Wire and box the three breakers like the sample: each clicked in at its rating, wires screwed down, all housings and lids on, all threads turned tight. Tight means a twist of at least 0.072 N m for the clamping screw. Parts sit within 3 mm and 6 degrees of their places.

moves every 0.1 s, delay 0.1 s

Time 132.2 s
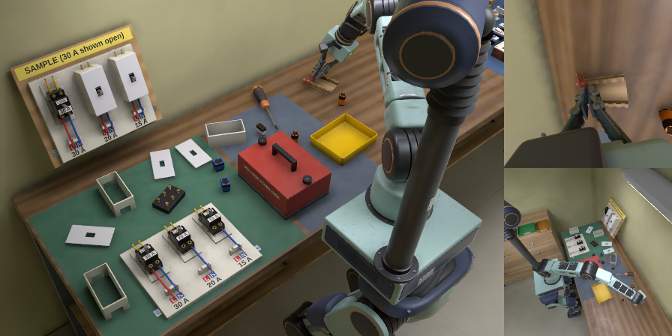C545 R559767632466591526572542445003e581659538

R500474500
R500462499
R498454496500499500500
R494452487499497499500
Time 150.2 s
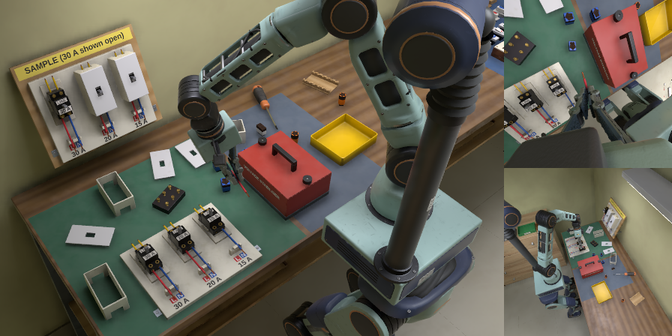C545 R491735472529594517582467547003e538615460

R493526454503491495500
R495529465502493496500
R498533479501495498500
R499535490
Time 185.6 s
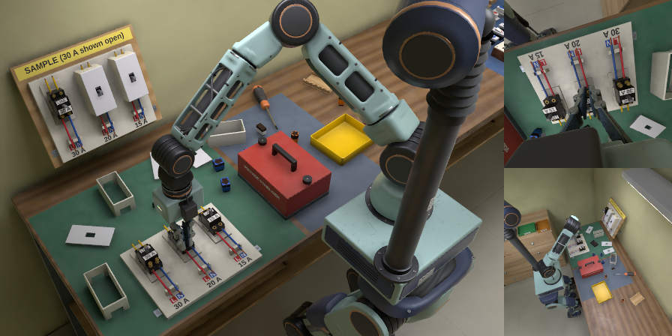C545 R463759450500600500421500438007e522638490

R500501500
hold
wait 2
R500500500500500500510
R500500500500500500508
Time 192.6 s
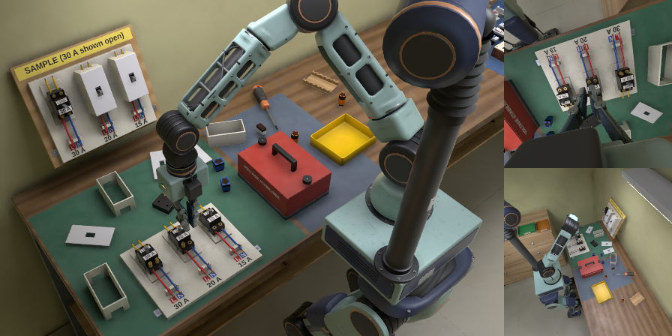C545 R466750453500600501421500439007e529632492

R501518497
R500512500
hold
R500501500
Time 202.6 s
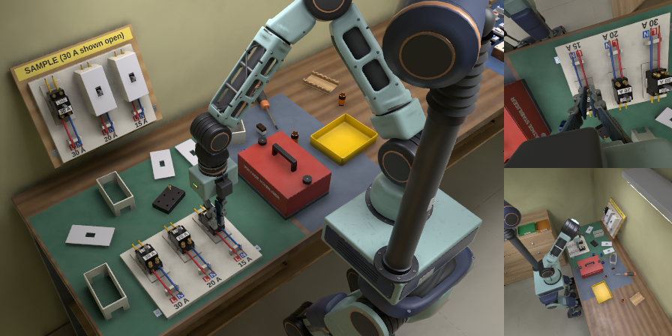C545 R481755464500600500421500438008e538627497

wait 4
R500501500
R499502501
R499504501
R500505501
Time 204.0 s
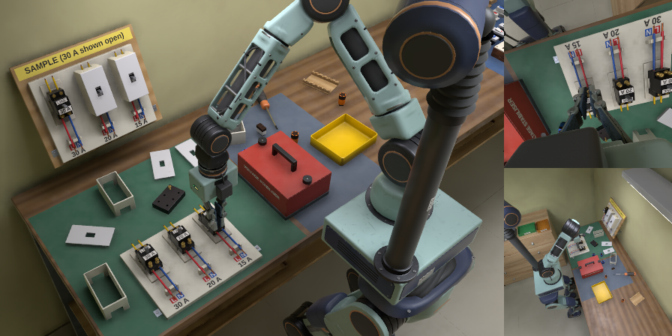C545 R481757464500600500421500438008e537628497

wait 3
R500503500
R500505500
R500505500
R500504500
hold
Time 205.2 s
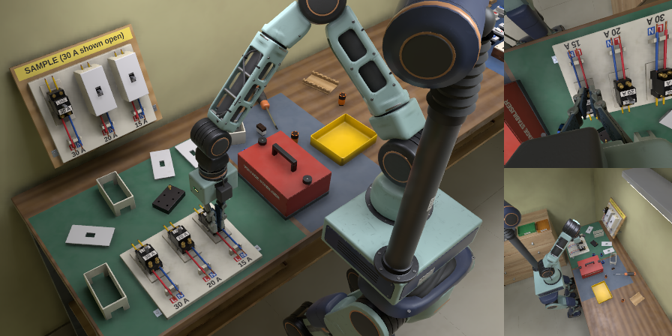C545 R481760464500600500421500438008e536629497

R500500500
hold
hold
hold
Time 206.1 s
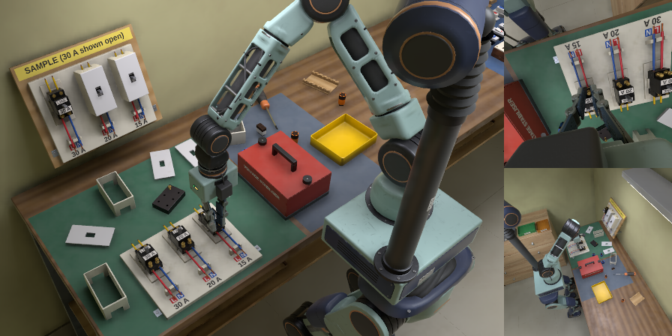C545 R481755464499600500421500439015e539627497

R483473520500510500500
R472477531500516500500
R464485540500521499500
R459496546500523499500
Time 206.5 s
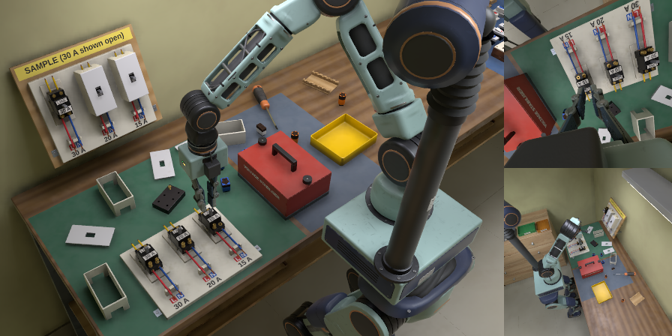C545 R472745474499600500411500455015e541627499

R458505547500524500500
R461515544500523501500
R465523539501521501500
R473528530501516501500
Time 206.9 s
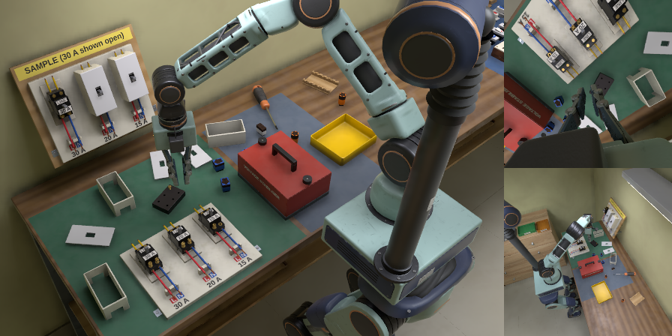C545 R454748494500600499401500488015e530640503

R482527520501510501500
R491520510501505501500
R496512503501502501500
R499506500
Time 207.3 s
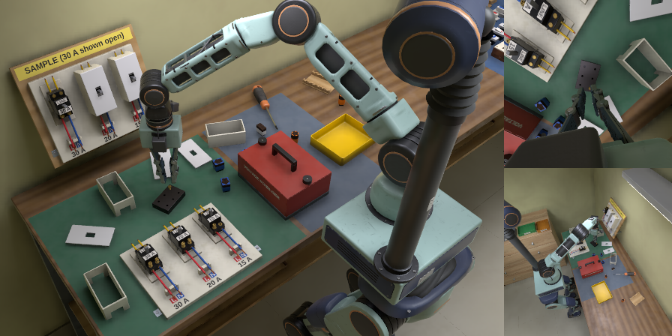C545 R448758501500600499400500501015e525647505

R500502500
hold
hold
hold
hold
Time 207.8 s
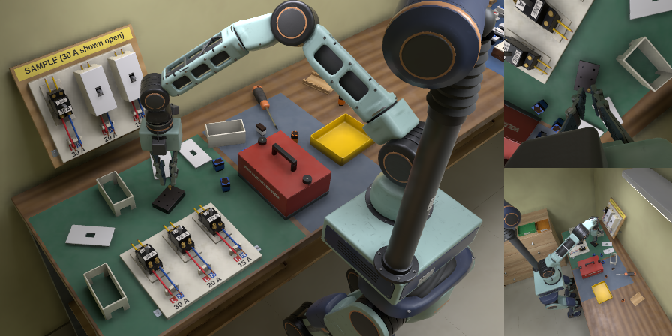C545 R447758501500600500400500502015e525647505

hold
R500506500500499500500
R500512500500498500500
R500516500
R499515500
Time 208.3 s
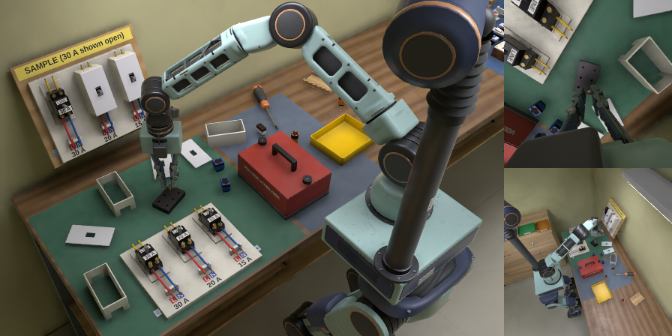C545 R447762501500600500400500500015e524648505

R499511499
R500507499
R501504500
hold
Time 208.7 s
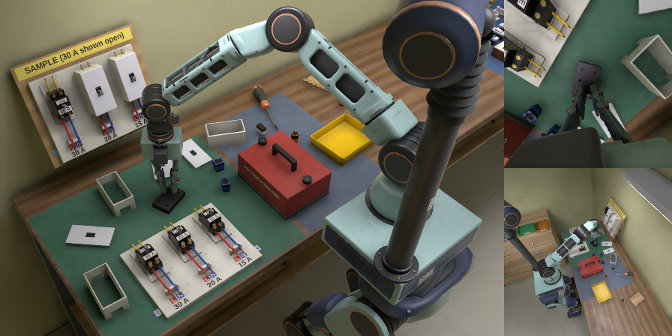C545 R447766501500600500400500500015e523651505

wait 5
R499500500
R499500499500499500485
hold
R500500500
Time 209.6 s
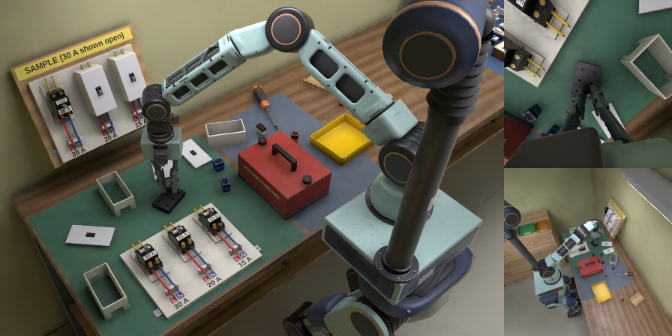C545 R447766501500600500400500499012e523651505

hold
hold
hold
hold
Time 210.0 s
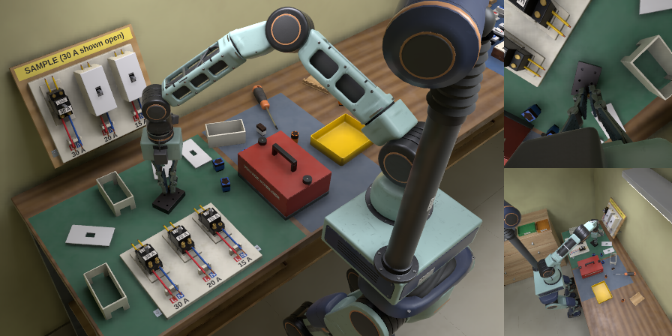C545 R447766501500600500400500499007e523651505

hold
R500497500
R500493500
R500484500e505494501
R501476499e507490500
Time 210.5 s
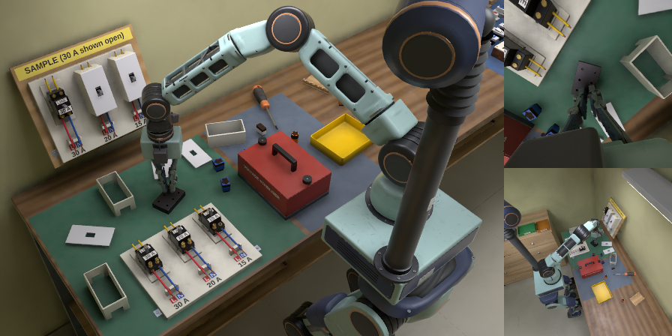C545 R447765501500600500400500499007e523650505

R505467495500498499500e512482497
R512462489500494499500
R521461480500489500500
R530465472500485500500
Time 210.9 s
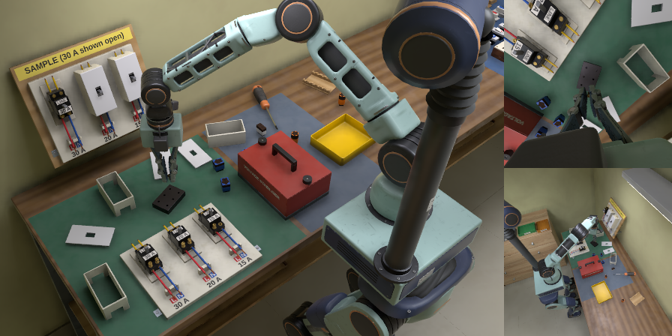C545 R451750498500600500400500493007e531639503

R539475465500481499500
R544486459499477499500
R547497457499476499500
R546506458499477499500
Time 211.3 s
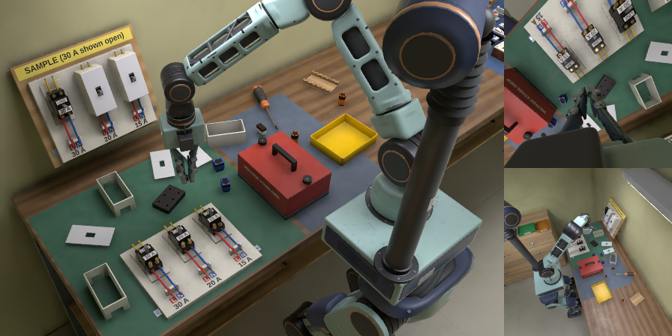C545 R465741484499600501405499468007e541628500

R538516464499480499500e509492496
R529523473499485499500e499500500
R518526483499491499500e492506502
R508525492500496500500e488509503
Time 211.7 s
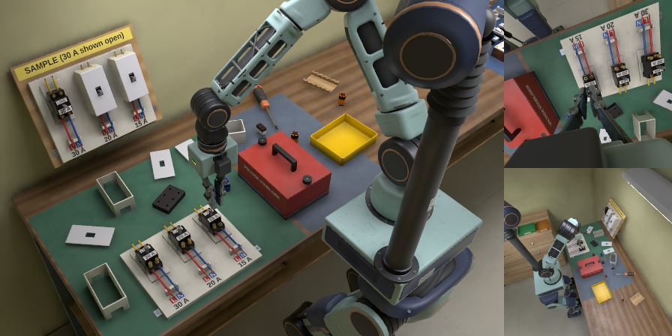C545 R482746469499600500419500442007e546622497

R503520497500498500500e489508503
R501512499e493505501
R500505500e497502500
hold
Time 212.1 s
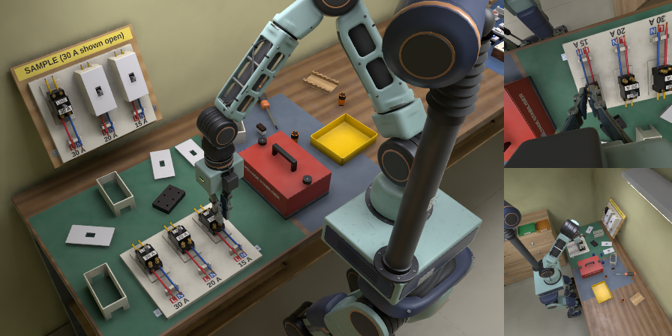C545 R484755467500600500421500438007e542626498

hold
R500500500
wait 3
R500501500
R500502500
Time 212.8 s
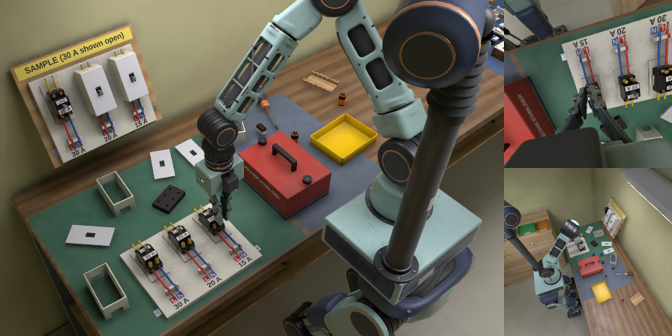C545 R484755467500600500421500438007e542626498

R500504500
R500505499
R500504499
R500503500
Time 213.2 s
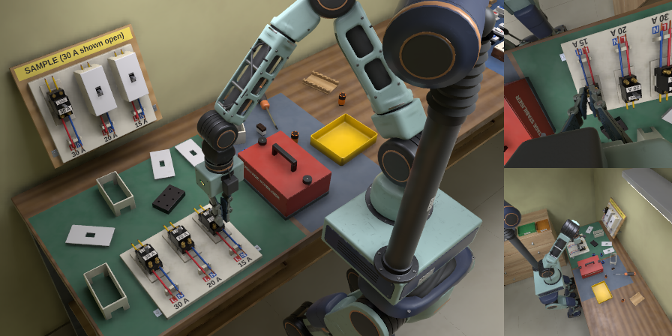C545 R484757467500600500421500438007e541626498

hold
hold
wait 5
R500502500
R500503500
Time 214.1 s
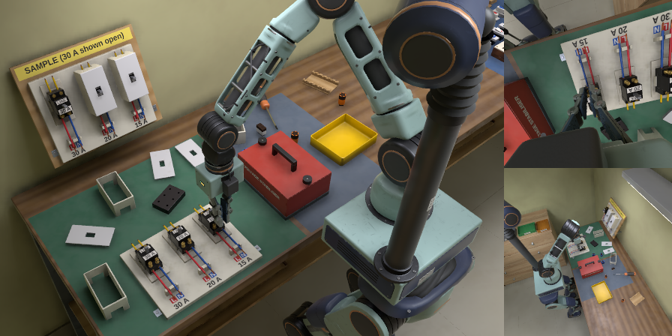C545 R484758467500600500421500438007e540627498

R500504500
R500504500
hold
hold
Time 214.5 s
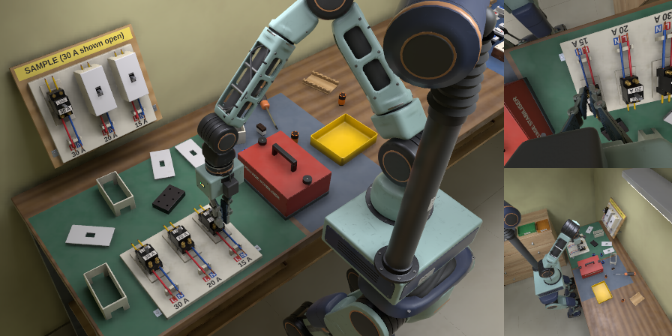C545 R484759467499600500421500438007e539627498

R500503500
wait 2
R500501500
R500499500
R500498500
R499498499
hold
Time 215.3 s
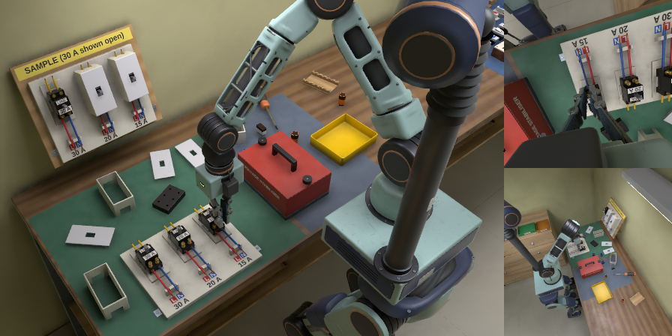C545 R484758467500600500421500438007e540627498

hold
hold
R501501501
hold
hold
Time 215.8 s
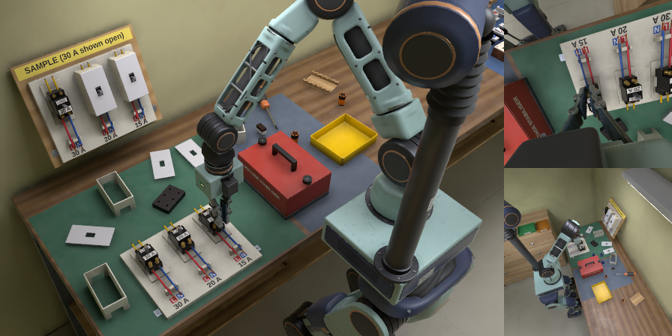C545 R484758467500600500421500438007e540627498

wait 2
R500501500
R500502500
R500504500
R500504500
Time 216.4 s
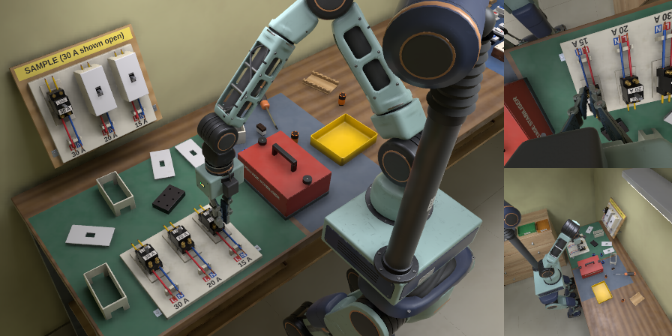C545 R484759467500600500421500438007e539627498

R500505500
hold
hold
R500502500
R500499500
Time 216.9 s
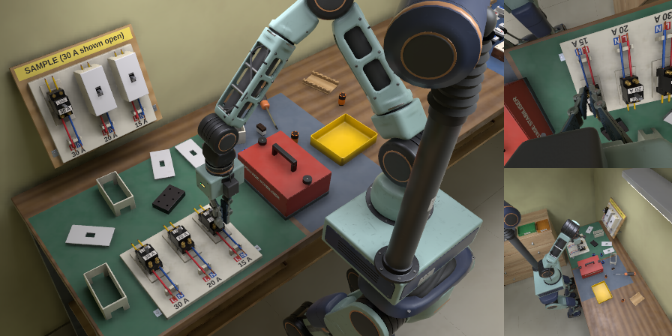C545 R484759467499600500421500438007e539627497

R500498499
hold
hold
hold
hold
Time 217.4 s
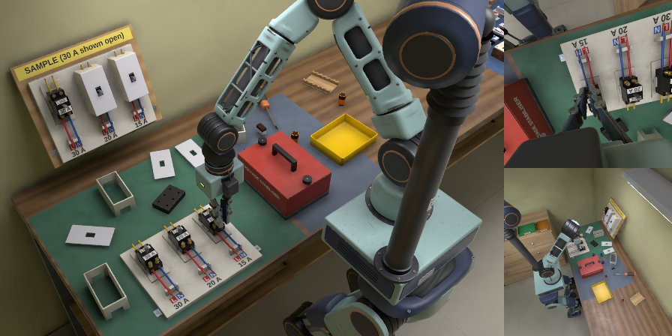C545 R484758467500600500421500438007e540627498

hold
R499500501
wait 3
R500501500
hold
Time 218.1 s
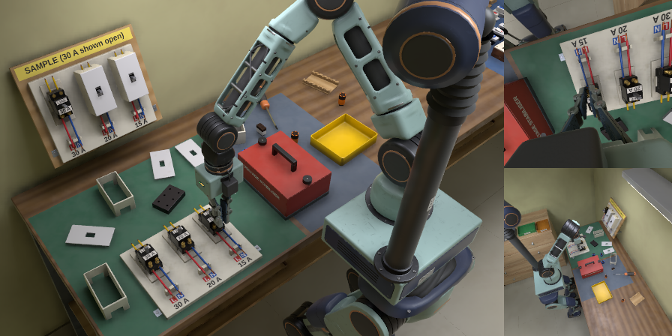C545 R484758467500600500421500438007e540627498

R500502499
R500503499
R500504500
R500505500
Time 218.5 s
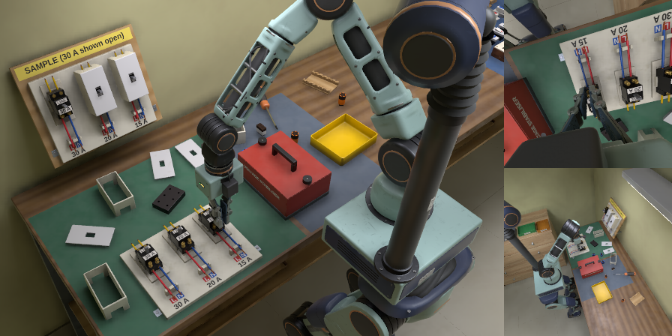C545 R484759467499600501421500438007e539627497

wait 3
R500502500
R501499500
hold
R501498499
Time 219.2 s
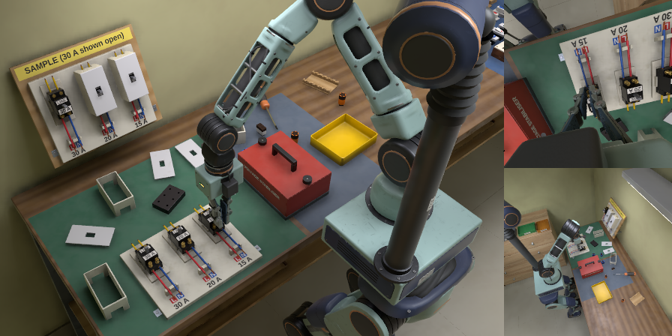C545 R484758467500600500421500438007e540627498

hold
R500500500
hold
hold
hold
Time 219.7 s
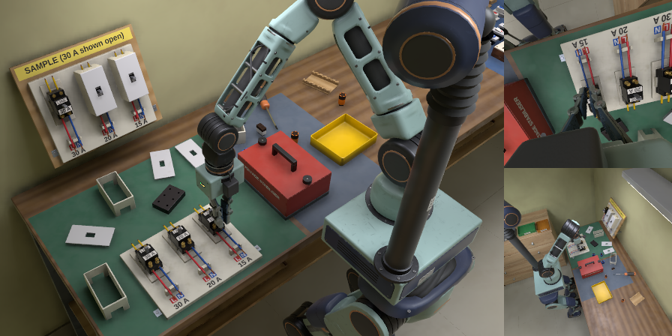C545 R484758467500600500421500438007e540627497

R500501500
R500503500
R500504500
R500504500
hold
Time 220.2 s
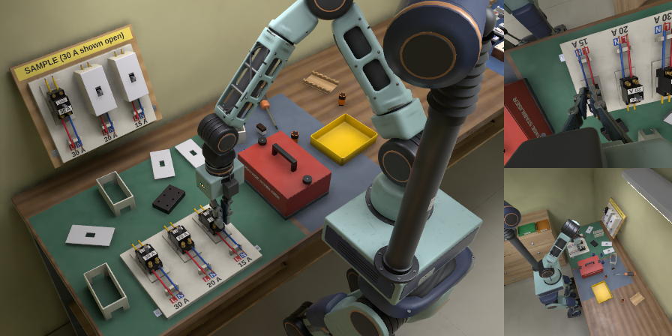C545 R484759467499600500421500438007e539627497

hold
hold
R500501500
R500499500
R500498501
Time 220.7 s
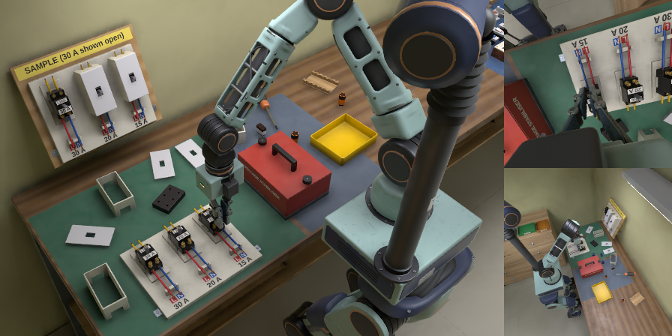C545 R484759467500600500421500438007e539627497

R500498502
hold
hold
hold
R500502500
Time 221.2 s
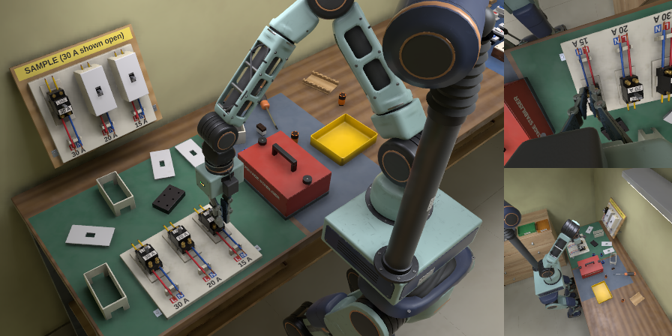C545 R484758467500600500421500438007e540627498

R500504500
R500505500
R500505500
hold
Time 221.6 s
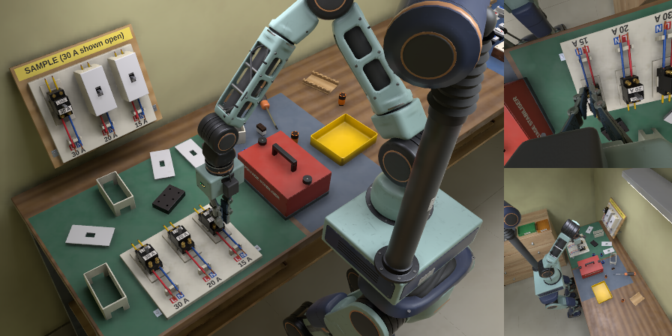C545 R484759467499600501421500438007e539627497

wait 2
R500502500
R500499500
hold
R500499499
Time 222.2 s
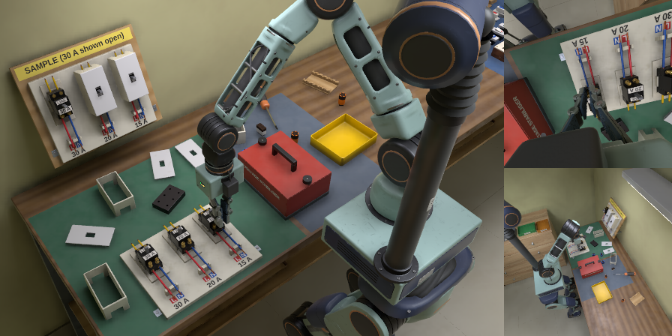C545 R484758467500600500421500438007e540627498

R500499499
hold
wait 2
R501500500
hold
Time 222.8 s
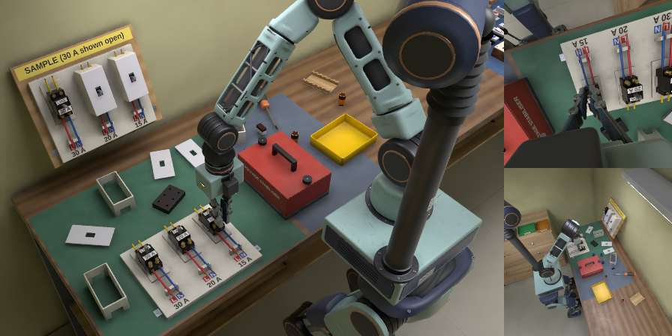C545 R485758467500600500421500438007e540627497

hold
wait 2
R500502501
R500504501
R500504500
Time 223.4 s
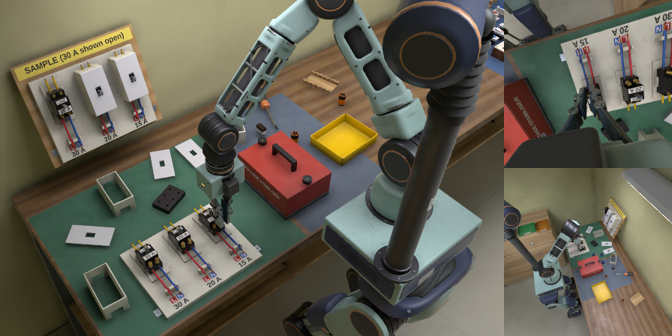C545 R485759467500600500421500438007e540627498

R500505499
hold
hold
hold
R500502500
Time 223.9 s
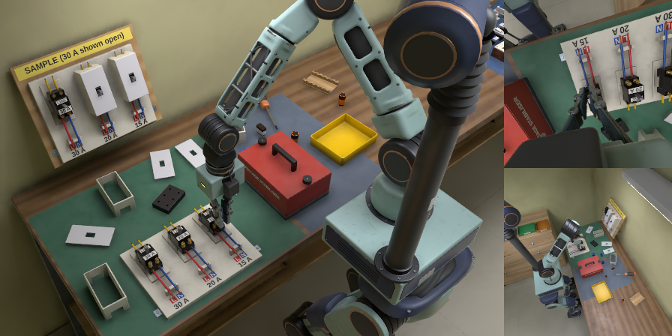C545 R485759467499600501421500438007e539627497

R500499500
R499499500
R498499500
hold
